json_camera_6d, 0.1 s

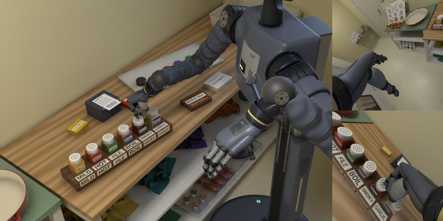R -118 23 1812, 4 80 60, -92 -21 34, 0, tips 21 44 80, 18 45 124, 6 44 74, -10 40 66, -22 39 59. L 157 128 1087, 6 79 61, 96 -22 18, 96, tips 15 12 123, 21 -106 124, 4 -106 125, -13 -107 122, -28 -104 102. Base. Camera 1238, -6 -79 -61
{"right": {"position": [-0.118, 0.023, 1.812], "rotation": [-0.396, 0.567, -0.722, -0.917, -0.212, 0.337], "gripper": 0.000, "thumb": [0.021, 0.044, 0.080], "index": [0.018, 0.045, 0.124], "middle": [0.006, 0.044, 0.074], "ring": [-0.010, 0.040, 0.066], "little": [-0.022, 0.039, 0.059]}, "left": {"position": [0.157, 0.128, 1.087], "rotation": [-0.277, -0.574, 0.771, 0.959, -0.215, 0.184], "gripper": 0.096, "thumb": [0.015, 0.012, 0.123], "index": [0.021, -0.106, 0.124], "middle": [0.004, -0.106, 0.125], "ring": [-0.013, -0.107, 0.122], "little": [-0.028, -0.104, 0.102]}, "base": [0.000, 0.000, 0.000]}

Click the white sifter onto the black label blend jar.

{"right": {"position": [-0.113, 0.043, 1.824], "rotation": [-0.389, 0.583, -0.713, -0.919, -0.191, 0.346], "gripper": 0.000, "thumb": [0.022, 0.045, 0.080], "index": [0.017, 0.049, 0.125], "middle": [0.006, 0.044, 0.074], "ring": [-0.010, 0.040, 0.067], "little": [-0.022, 0.039, 0.059]}, "left": {"position": [0.154, 0.129, 1.088], "rotation": [-0.276, -0.573, 0.771, 0.959, -0.218, 0.182], "gripper": 0.096, "thumb": [0.015, 0.012, 0.123], "index": [0.021, -0.106, 0.124], "middle": [0.004, -0.106, 0.125], "ring": [-0.013, -0.107, 0.122], "little": [-0.028, -0.104, 0.102]}, "base": [0.000, 0.000, 0.000]}
